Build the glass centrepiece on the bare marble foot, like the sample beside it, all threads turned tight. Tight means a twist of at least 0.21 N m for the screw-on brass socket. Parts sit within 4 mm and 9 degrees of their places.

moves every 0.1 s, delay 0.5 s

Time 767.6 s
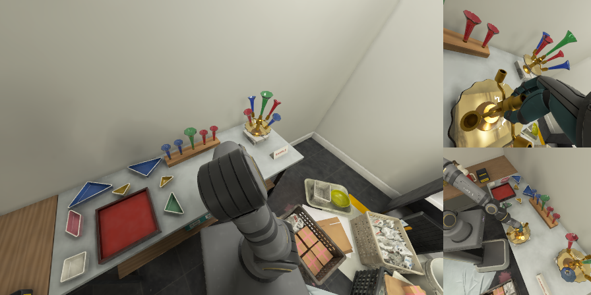C549 R521651359500600500535500594026t513520605i520559605m505558605e514551275

R503500501500562500500m500496499
R503500500500561500500t503511497
R503500500500562500500t504512497
R503500499500561500500
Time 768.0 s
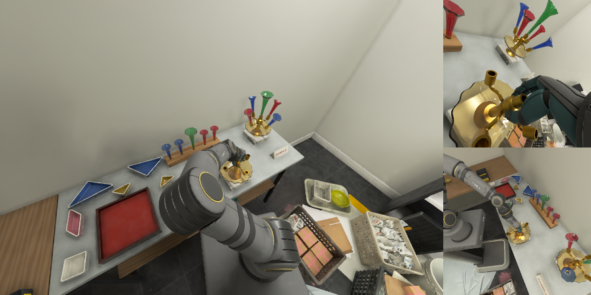C549 R522651359500600499578500563025t512521604i520559605m505558605e499561273

R503500499500562500500
R503500499500561500500
R503500499500562500500
R503500499500561500500
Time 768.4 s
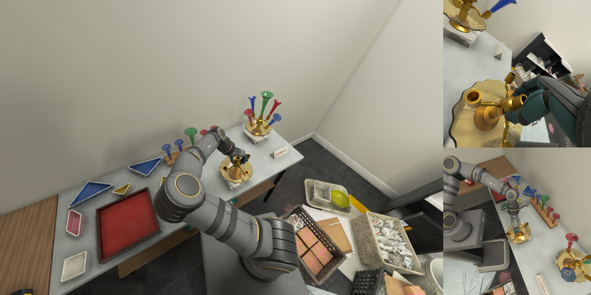C549 R522651359500600500600500504024t511521604i520558605m505558605e488577282

R504500499500562501500
R504500499499561501500
R503499498499551501500t502506499i500498500m500498500e516509520
R503499498499533500500t501500500i501500500m500499500
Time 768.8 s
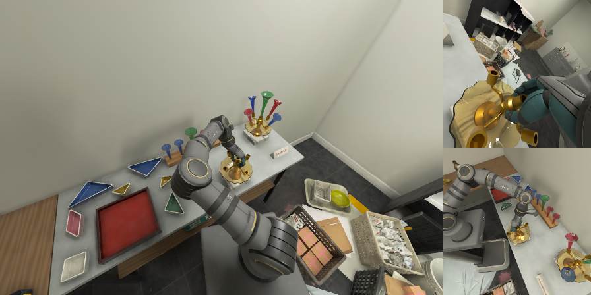C549 R522651359500600501570500429024t511521604i520558605m505558605e491585297

Rt500499500i500501500m500501500
R503500498500505500500t500499500i500502500m500502500
Rt501499500i499503500m500503500
Rt501498500i500503500m500503500
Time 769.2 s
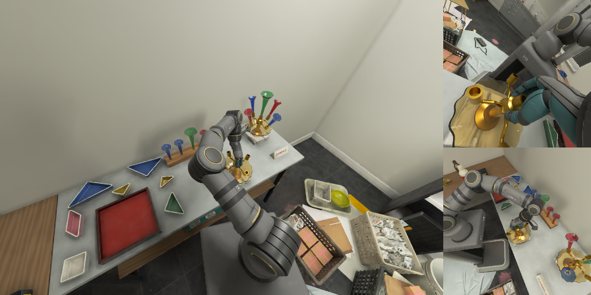C549 R522651359500600501505501400024t511521604i520558605m505558605e499587309

Rt502494500i500505500m500505500
Rt502494500
Rt501497500m500504500
R502501499500498500500m500502500
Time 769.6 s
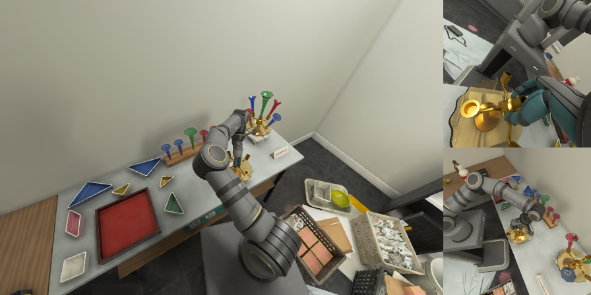C549 R522651359500600500485500401029t510518605i520560605m505559605e502588312

R502501499500481500500
R502501499501460500500
R502501499501445500500
R502500499500440500500e472504472
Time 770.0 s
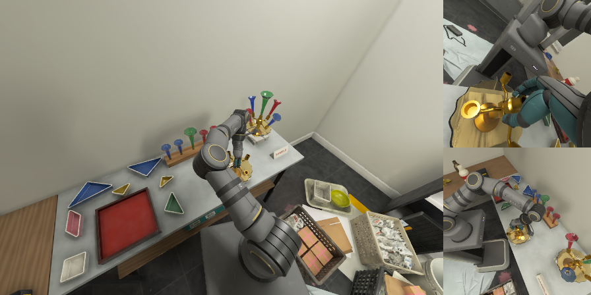C549 R522651359500600500485500401039t512513605i520565605m505564605e502588312

R502500499500440500500
R502500500500440500500
R502500500500441500500e475496458
R502499500500440500500
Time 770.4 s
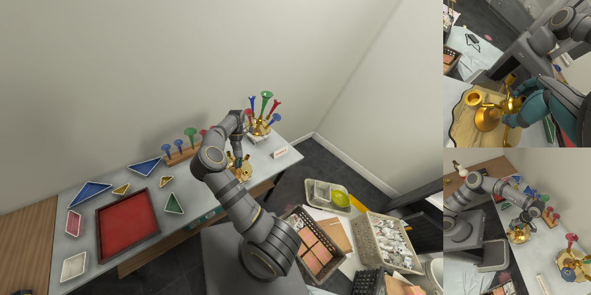C549 R522651359500600500513500401040t512513605i520565605m505566605e500588310

R502500500501440500500
R502500500501440500500
R502500500501441500500
R502499500500441500500
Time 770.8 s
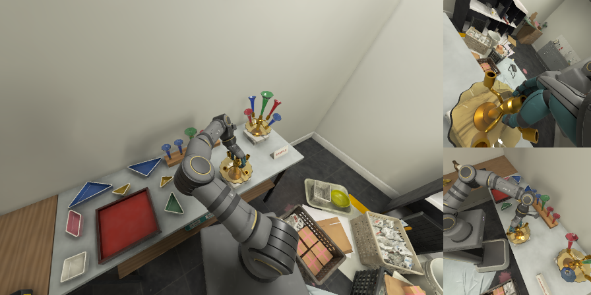C549 R522651359500600500576500435040t512513605i520565605m505566605e492585299

R502499500500440500500
R502499500501440500500t500503500i500498500m500498500
R503500501501440500500t500509500i500493500m500492500
R503500501501443500500t500513500i500489500m500488500
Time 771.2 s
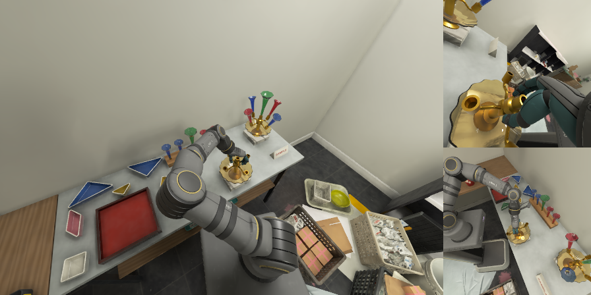C549 R522651359499600500600501502040t512513605i520565605m505566605e488578284

R503499501501457500500t500504500i500496500m500496500
Rt501503499m500500499
R502499500501509500500t501507498i499497499m500499499
R502499500500535500500t501510497m500497499
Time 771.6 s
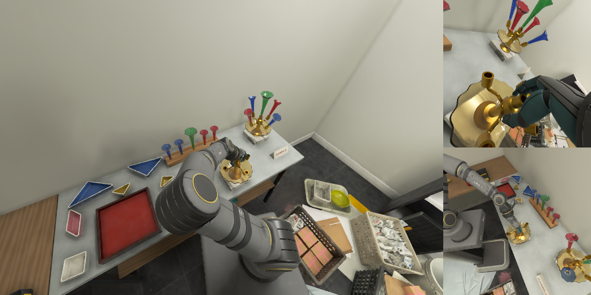C549 R522651359500600499574501568038t512514605i520564605m505565605e496563274

R501498500500553500500i500496499m500497499
R501499501501559500500t501511498i500494499m500495499
R502499501501561500500t502510498
R503500501501562500500t503510498i499493499
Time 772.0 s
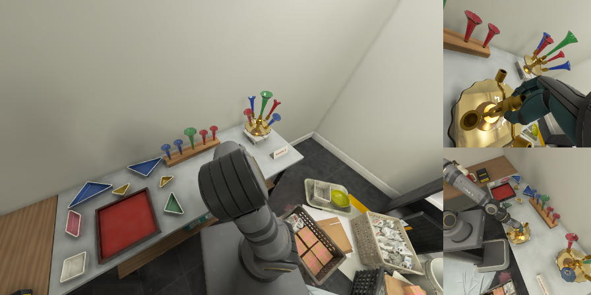C549 R521651359500600500535500593026t513520605i520560605m505559605e514550275

R502500501500562500500
R503500500500562500500t504511498i499495499
R503500500500561500500
R503500500500561500500
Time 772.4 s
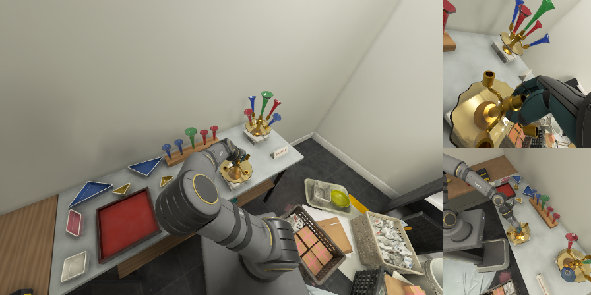C549 R522651359500600500582500557023t511522604i520559605m505558605e496563273

R503500500500561500500
R503500500500562500500t505511497
R504500499500562500500
R504500499500562501500e522519538
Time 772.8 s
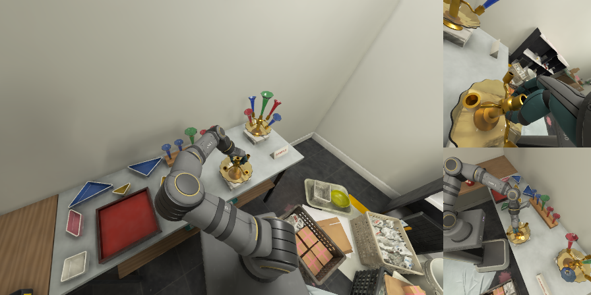C549 R522651359500600500600500496023t510522604i520558605m505557605e487579283

R504500499500561501500
R504500499500559501500t504509498i499496499m500497499
R504500499499544500500t502503500i500498500m500499500
R504500499499526500500t500499500i500501500m500501500
